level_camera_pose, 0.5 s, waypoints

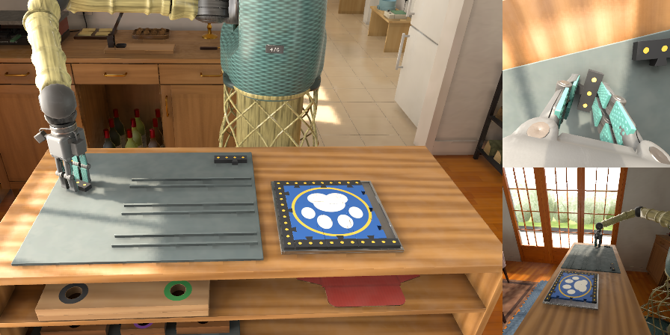R -464 691 1013, 0 100 -1, 44 0 90, 35. Base. Camera 725, 1 53 85, 100 -2 0
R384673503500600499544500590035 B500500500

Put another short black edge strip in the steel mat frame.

R384669503500600499544500590024
